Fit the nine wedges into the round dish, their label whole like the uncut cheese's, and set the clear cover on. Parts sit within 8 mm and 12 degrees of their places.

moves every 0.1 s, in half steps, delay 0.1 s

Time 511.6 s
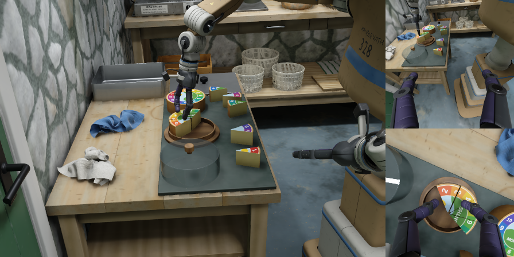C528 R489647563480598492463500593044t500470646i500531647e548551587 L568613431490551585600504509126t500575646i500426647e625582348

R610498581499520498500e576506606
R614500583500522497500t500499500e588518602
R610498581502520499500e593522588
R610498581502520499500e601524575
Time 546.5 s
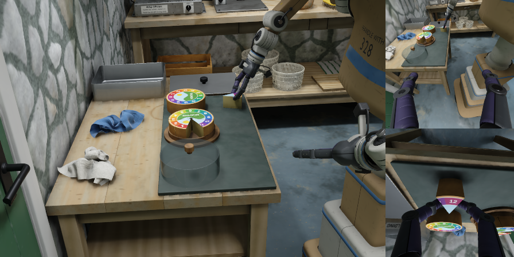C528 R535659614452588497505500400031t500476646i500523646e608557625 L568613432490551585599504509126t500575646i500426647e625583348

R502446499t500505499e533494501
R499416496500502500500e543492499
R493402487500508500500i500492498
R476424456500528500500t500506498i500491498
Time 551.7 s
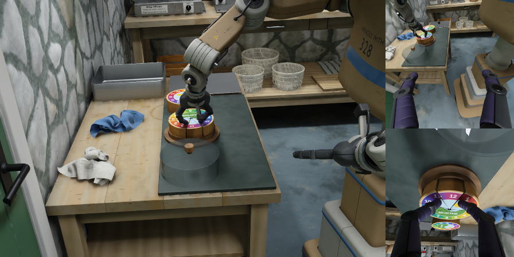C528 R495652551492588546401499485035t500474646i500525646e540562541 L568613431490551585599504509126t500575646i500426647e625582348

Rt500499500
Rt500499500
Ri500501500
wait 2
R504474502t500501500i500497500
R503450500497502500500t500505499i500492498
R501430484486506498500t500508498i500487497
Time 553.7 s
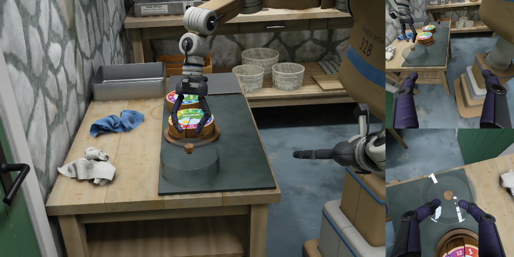C528 R492640510487588454404500529036t500474646i500526647e543563577 L568613431490551585599504509126t500575646i500426647e625582348

R504504492
hold
hold
hold
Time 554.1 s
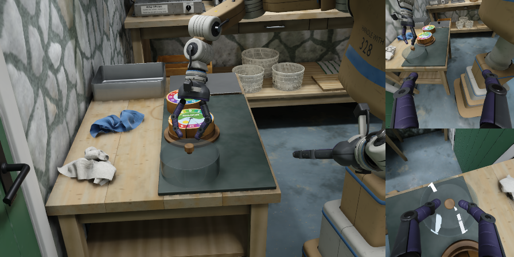C528 R492641508484585450405500531036t500474646i500526647e544565578 L568613431490551585599504509126t500575646i500426647e625582348

hold
R503498500
R502498499
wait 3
R502518503500502500500
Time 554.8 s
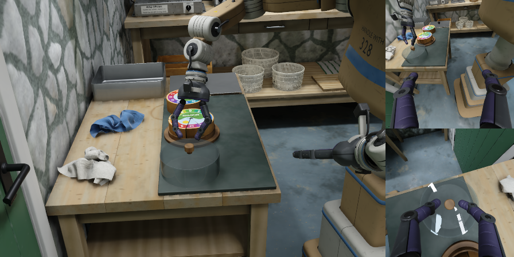C528 R492641508484585450405500531036t500474646i500526647e544565578 L568613431490551585599504509126t500575646i500426647e625582348

R502536503
R504544502
R501538502t500506500i500494500
R504526502
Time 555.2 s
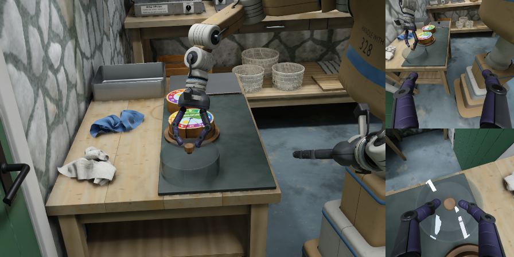C528 R492648508483585450405501532035t500474646i500525647e544568577 L568613431490551585599504509126t500575646i500426647e625582348

R503512500t500506500i500494500
Rt500502499i500498499
Rt500505498i500492497
Rt500510496i500484494
Rt500513495i500481492
R502494503i500482493e499492498
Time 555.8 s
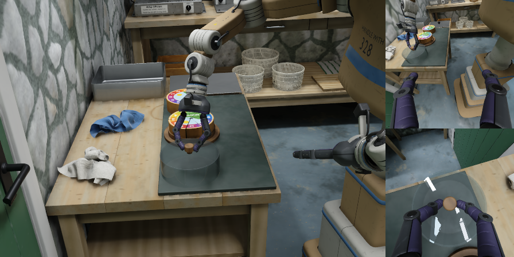C528 R492651508483585450405500532023t500480645i500519646e544571576 L568613431490551585599504509126t500575646i500426647e625582348

R502474503e496482501
R503450500e500472507
R502424499e499460508
R502412506
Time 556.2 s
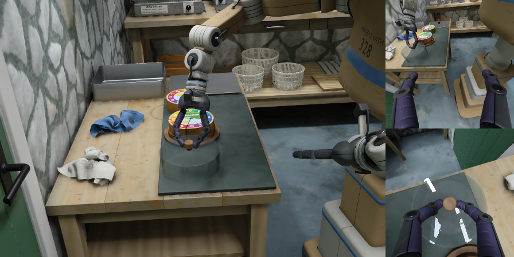C528 R492645508483585450405500532022t500480645i500519646e544565578 L568613431490551585599504509126t500575646i500426647e625582348

R502418530
R503438559
R506464587
R507484606
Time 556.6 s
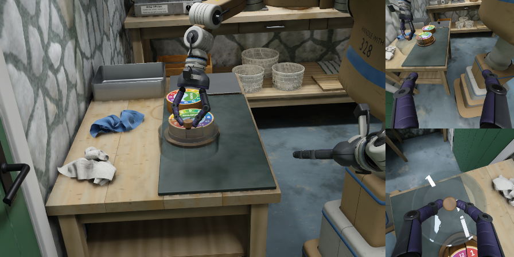C528 R492632513483585450405500532022t500480645i500519646e546559583 L568613431490551585599504509126t500575646i500426647e625582348

R507496613
R505498617e531490549
R504498613e528490539
R504496613e526492533
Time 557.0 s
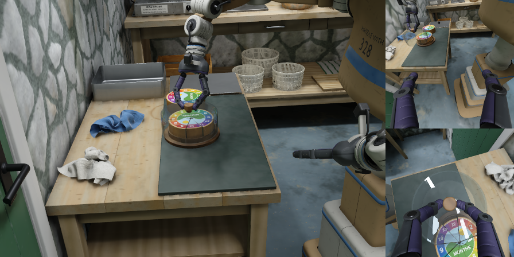C528 R493630536483585450405500532022t500480645i500519646e553558596 L568613431490551585599504509126t500575646i500426647e625582348

R507498609e521494526
R506500601e516496518
R505506573e506500508
R504516544e499508498
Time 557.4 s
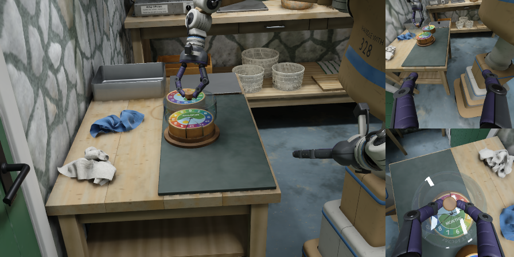C528 R493631560483585449405500532022t500480645i500519646e559557603 L568613431490551585599504509126t500575646i500426647e625583348

R504512516e497508495
Re497502495
hold
hold
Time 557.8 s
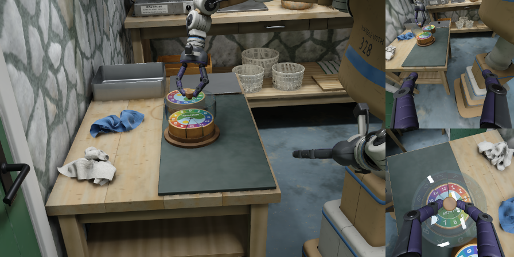C528 R493633564483585450405501532022t500480645i500519646e559557603 L568613431490551585599504509126t500575646i500426647e625582348

R502516496
R501536492
R503548493
R503544498
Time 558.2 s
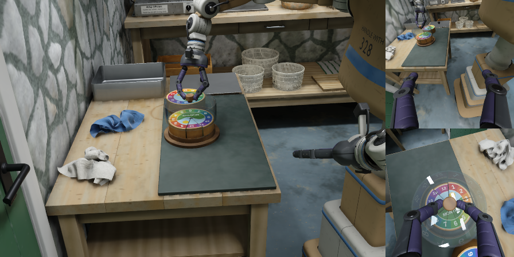C528 R493639563484585450405501532022t500480645i500519646e558561602 L568613431490551585599504509126t500575646i500426647e625582348

R504536499
R503526500
R502518499
R502512499
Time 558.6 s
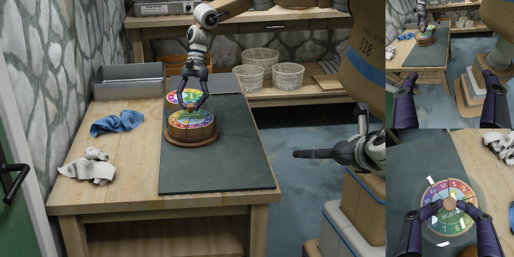C528 R493646563484585450405501532022t500480645i500519646e558564600 L568613431490551585599504509126t500575646i500426647e625582348

R502504499
hold
hold
hold
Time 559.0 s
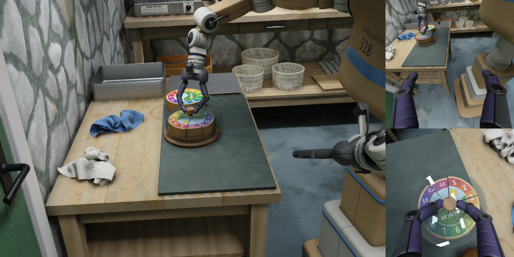C528 R493648563483585450405500532022t500480645i500519646e557565600 L568613431490551585599504509126t500575646i500426647e625582348

hold
hold
R503494498
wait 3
R502498499t500506498i500491497
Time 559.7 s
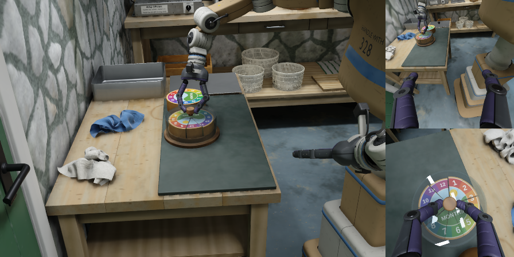C528 R493648563483585450405500532022t500480645i500519646e557565600 L568613431490551585599504509126t500575646i500426647e625582348

Rt500501500i500499500
Rt500498500i500502500
R504496499t500496500i500504500
Rt500494500i500506500
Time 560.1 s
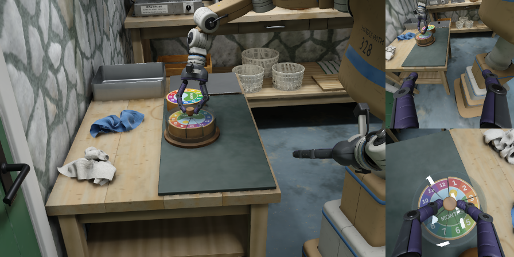C528 R493648563483585450405500532026t500478646i500521646e557565600 L568613431490551585599504509126t500575646i500426647e625582348

hold
hold
hold
R502486499
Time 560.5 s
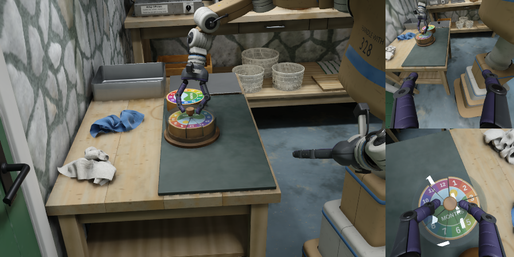C528 R493648563483585450405500532037t500473646i500526646e557565600 L568613431490551585599504509126t500575646i500426647e625582348

R502468499
R509448499
R523436498
R539432496
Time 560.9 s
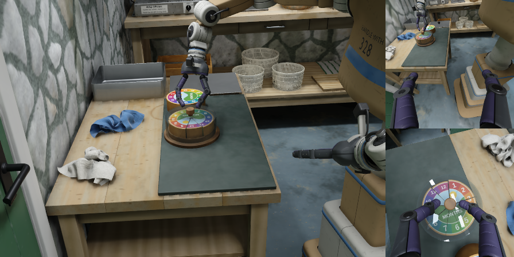C528 R494641563483585450405500532037t500473646i500527646e559562602 L568613431490551585600504509126t500575646i500426647e625582348

R554432496
R554444496500498500500e542474531
R544456496
R529470496
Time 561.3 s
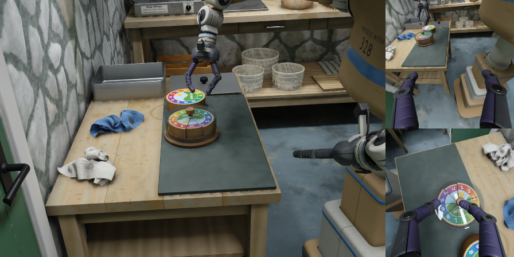C528 R504628562483585450405499532037t500473646i500527646e569556611 L568613431490551585599504509126t500575646i500426647e625582348

hold
hold
hold
hold
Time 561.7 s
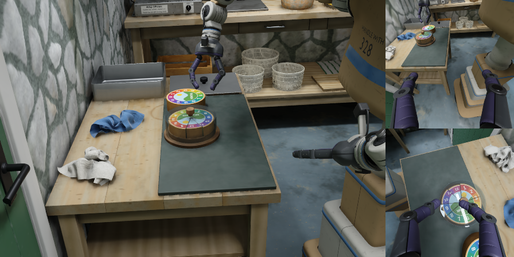C528 R506627562483585450405500532037t500473646i500527646e570556612 L568613431490551585599504509126t500575646i500426647e625582348

hold
hold
hold
hold
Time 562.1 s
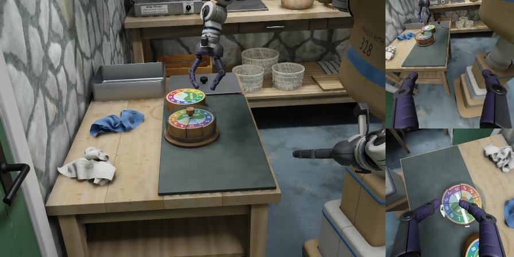C528 R506627562483585450405500532037t500473646i500527646e570556612 L568613431490551585599504509126t500575646i500426647e625582348

hold
hold
hold
hold
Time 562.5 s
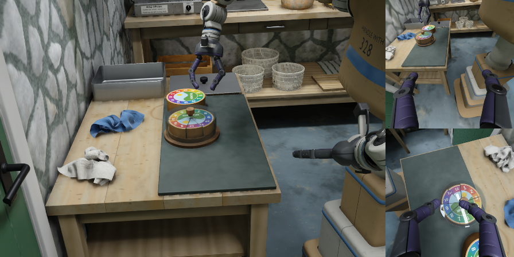C528 R506627562483585450405500532037t500473646i500527646e570556612 L568613431490551585599504509126t500575646i500426647e625582348

done
